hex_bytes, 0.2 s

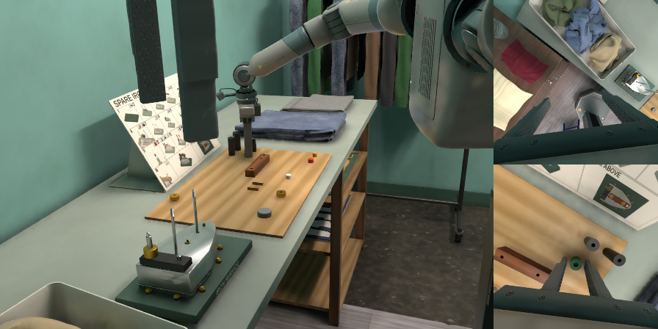R -17 538 1550, 0 100 0, -2 0 100, 44. L -66 95 401, 0 100 0, -41 0 91, 128. Base. Camera 565, -2 35 94, 100 4 0

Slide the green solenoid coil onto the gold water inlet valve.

8007FF8007F48017F1DAF800800800800800800000800800800
